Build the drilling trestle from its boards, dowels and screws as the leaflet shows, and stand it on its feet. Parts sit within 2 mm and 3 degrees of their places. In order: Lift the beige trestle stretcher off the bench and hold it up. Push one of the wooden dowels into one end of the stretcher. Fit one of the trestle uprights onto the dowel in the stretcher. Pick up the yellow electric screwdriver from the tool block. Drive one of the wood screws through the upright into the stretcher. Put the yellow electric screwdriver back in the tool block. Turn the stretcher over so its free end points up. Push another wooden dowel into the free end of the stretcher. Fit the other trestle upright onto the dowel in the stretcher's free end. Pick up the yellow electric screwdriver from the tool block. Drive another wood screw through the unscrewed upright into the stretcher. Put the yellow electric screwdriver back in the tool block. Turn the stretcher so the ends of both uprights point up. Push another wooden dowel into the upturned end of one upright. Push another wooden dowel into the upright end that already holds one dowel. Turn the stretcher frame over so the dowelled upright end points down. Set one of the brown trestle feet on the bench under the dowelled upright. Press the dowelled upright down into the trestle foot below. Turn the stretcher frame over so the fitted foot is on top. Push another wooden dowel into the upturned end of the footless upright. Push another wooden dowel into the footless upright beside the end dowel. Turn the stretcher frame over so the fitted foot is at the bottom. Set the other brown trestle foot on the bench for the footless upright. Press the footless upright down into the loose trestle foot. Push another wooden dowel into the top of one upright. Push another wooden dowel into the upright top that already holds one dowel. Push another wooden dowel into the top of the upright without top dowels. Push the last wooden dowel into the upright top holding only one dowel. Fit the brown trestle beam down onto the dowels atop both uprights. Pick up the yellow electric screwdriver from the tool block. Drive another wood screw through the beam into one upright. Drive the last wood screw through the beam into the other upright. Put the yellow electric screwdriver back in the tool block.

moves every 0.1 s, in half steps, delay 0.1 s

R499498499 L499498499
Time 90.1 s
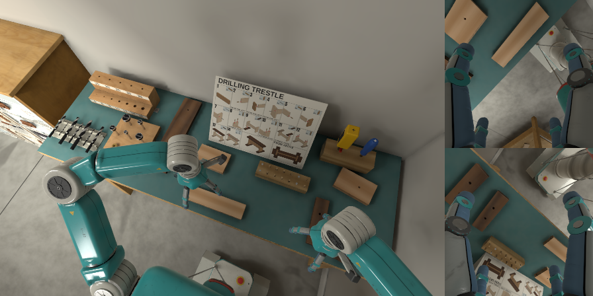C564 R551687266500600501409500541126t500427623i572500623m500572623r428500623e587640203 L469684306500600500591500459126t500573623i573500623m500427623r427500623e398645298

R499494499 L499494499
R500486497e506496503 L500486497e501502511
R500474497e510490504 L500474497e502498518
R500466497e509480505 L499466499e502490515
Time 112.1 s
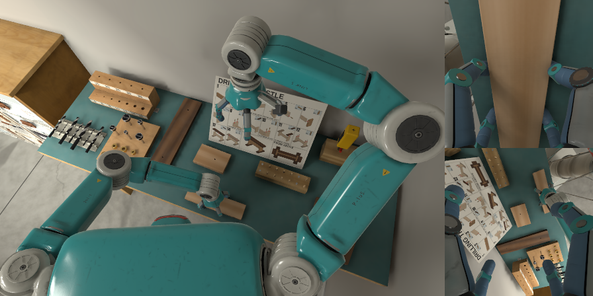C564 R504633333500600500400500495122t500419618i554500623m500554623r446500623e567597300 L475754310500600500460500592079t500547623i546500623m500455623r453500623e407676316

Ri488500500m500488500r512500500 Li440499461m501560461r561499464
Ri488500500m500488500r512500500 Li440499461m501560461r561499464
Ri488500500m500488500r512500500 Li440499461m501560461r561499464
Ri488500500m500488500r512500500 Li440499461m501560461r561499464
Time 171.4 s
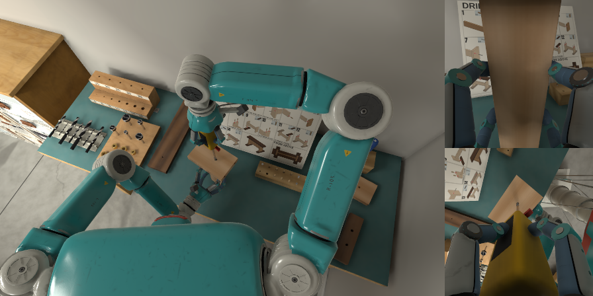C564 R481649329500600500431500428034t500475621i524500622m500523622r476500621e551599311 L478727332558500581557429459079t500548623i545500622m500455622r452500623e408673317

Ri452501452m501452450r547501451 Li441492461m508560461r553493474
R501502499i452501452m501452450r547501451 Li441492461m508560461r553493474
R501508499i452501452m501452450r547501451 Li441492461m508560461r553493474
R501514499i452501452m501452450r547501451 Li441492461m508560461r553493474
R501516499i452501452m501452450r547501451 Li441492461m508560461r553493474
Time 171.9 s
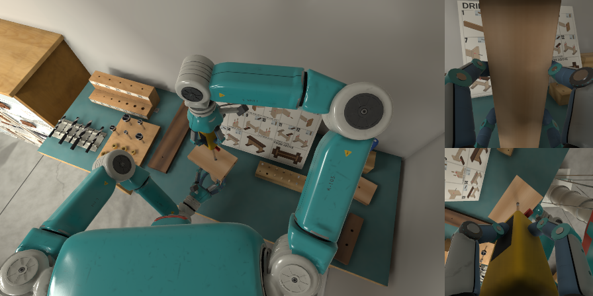C564 R481649329500600500431500428034t500475621i524500622m500523622r476500621e551599311 L478727332558500581557429459079t500547623i545500622m500455622r452500623e408673317

R501518499t500537472i451501453m501452451r547501452 Li441492461m508560461r553493474
Rt500538470i452500451r547500453 Li441492461m508560461r553493474
R503520500 Li441492461m508560461r553493474
Li441492461m508560461r553493474
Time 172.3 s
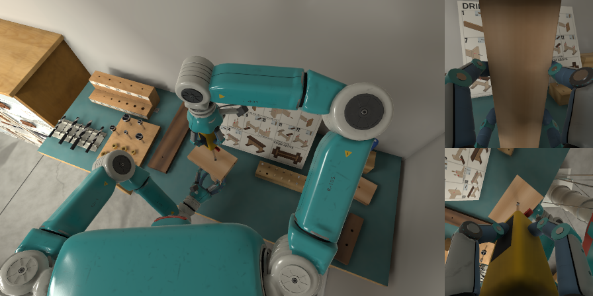C564 R480649329500600500431500428034t500476621i524500621m500523621r476500621e551599311 L478727332558500581557429459079t500547623i545500622m500455622r452500623e408673317

R503520500 Li441492461m508560461r553493474
Li441492461m508560461r553493474
R503520500 Li441492461m508560461r553493474
R503520500 Li441492461m508560461r553493474
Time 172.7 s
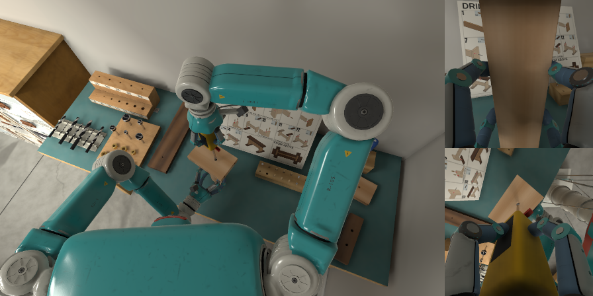C564 R481650329500600500431500427034t500476621i523500621m500523621r476500621e551600311 L478727332558500581557429459079t500547623i545500622m500455622r452500623e408673317

R501520499 Li441492461m508560461r553493474
R501520499 Li441492461m508560461r553493474
R503520500 Li441492461m508560461r553493474
R503520500 Li441492461m508560461r553493474
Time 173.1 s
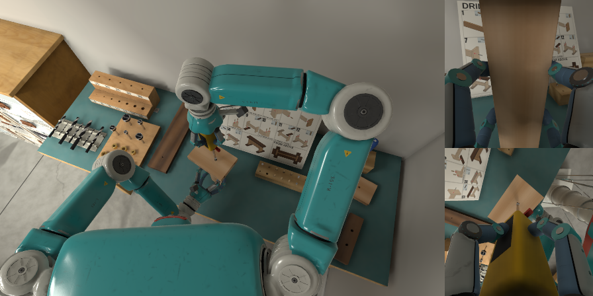C564 R480650329500600500431500427034t500476621i523500621m500523621r476500621e551600311 L478727332558500581557429459079t500547623i545500622m500455622r452500623e408673317

R503520500 Li441492461m508560461r553493474
R503522500 Li441492461m508560461r553493474
Li441492461m508560461r553493474
Li441492461m508560461r553493474
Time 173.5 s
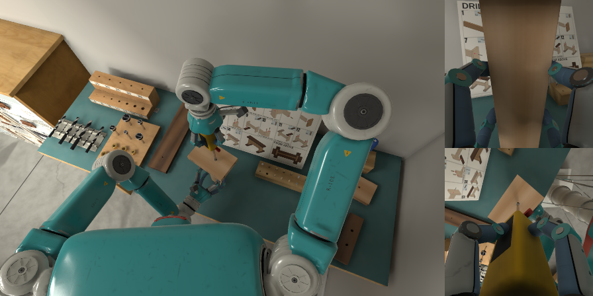C564 R480651329500600501431500427034t500476621i523500621m500523621r476500621e551600311 L478727332558500581557429459079t500547623i545500622m500455622r452500623e408673317

Li441492461m508560461r553493474
R503520500 Li441492461m508560461r553493474
R501520499 Li441492461m508560461r553493474
R501520499 Li441492461m508560461r553493474
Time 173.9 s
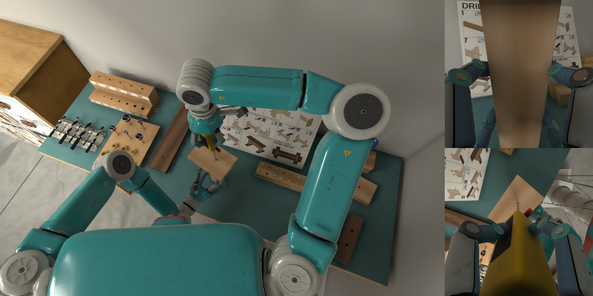C564 R480651329500600500431500427034t500476621i523500621m500523621r476500621e551600311 L478727332559500581557429459079t500547623i545500622m500455622r452500623e408673317

R503520500 Li441492461m508560461r553493474
R503522500 Li441492461m508560461r553493474
Li441492461m508560461r553493474
Li441492461m508560461r553493474
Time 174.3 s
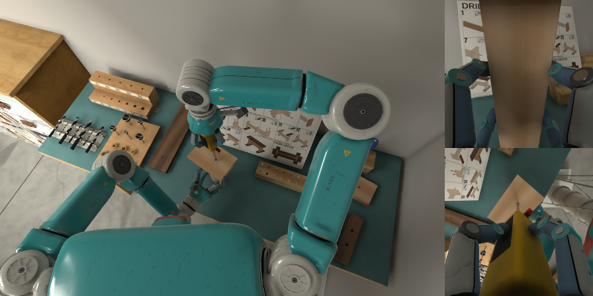C564 R480651329500600501432500427034t500476621i523500621m500523621r476500621e551600312 L478727332559500581557429459079t500547623i545500622m500455623r452500623e408673317

Li441492461m508560461r553493474
R503520500 Li441492461m508560461r553493474
R503520500 Li441492461m508560461r553493474
R503520500 Li441492461m508560461r553493474
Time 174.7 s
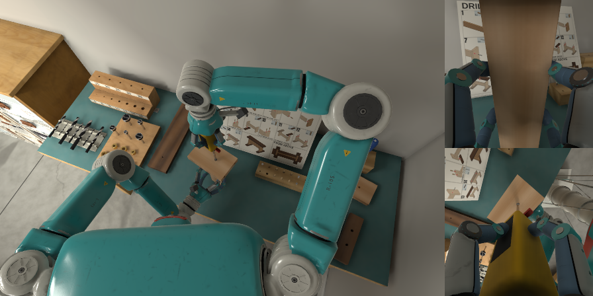C564 R480652329500600500432500427034t500476621i523500621m500523621r476500621e551600312 L478727332559500581557429459079t500547623i545500622m500455623r452500623e408673317

R503520500 Li441492461m508560461r553493474
R503520500 Li441492461m508560461r553493474
R503522500 Li441492461m508560461r553493474
Li441492461m508560461r553493474
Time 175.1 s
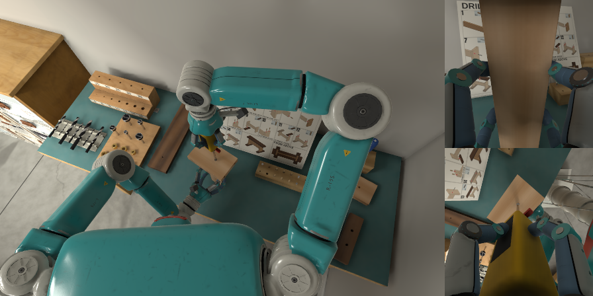C564 R480652329500600500432500427034t500476621i523500621m500523621r476500621e551600312 L478727332559500581557429459079t500547623i545500622m500455623r452500623e408673317

R503520500 Li441492461m508560461r553493474
Li441492461m508560461r553493474
R503520500 Li441492461m508560461r553493474
Li441492461m508560461r553493474
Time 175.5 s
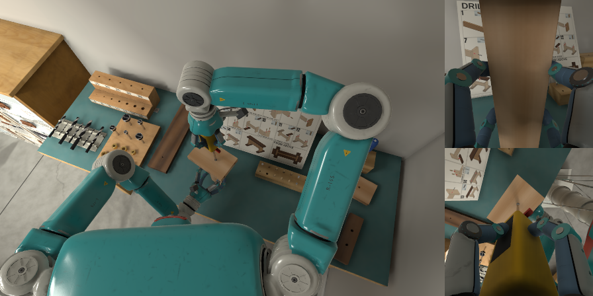C564 R480652329500600500432500427034t500476621i523500621m500523621r476500621e551600312 L478727332559500581557429459079t500547623i545500622m500455623r452500623e408673317

R503522500 Li441492461m508560461r553493474
Li441492461m508560461r553493474
Li441492461m508560461r553493474
Li441492461m508560461r553493474
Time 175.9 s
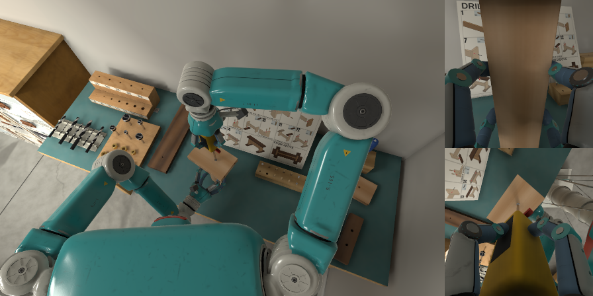C564 R480653329500600500432500427034t500476621i523500621m500523621r476500621e551601312 L478727332559500581557429458079t500547623i545500622m500455623r452500623e408673317

Li441492461m508560461r553493474
Li441492461m508560461r553493474
R503520500 Li441492461m508560461r553493474
R503522500 Li441492461m508560461r553493474
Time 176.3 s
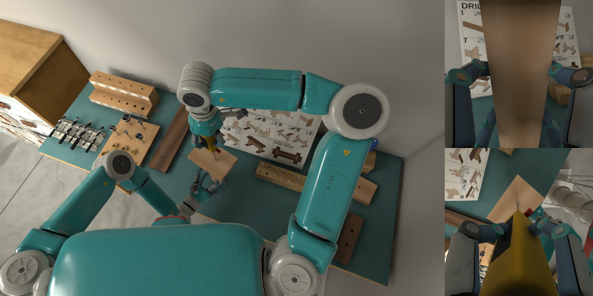C564 R480653329500600500432500427034t500476621i523500621m500523621r476500621e551601312 L478727332559500581557429458079t500547623i545500622m500455623r452500623e408673317

Li441492461m508560461r553493474
Li441492461m508560461r553493474
Li441492461m508560461r553493474
Li441492461m508560461r553493474
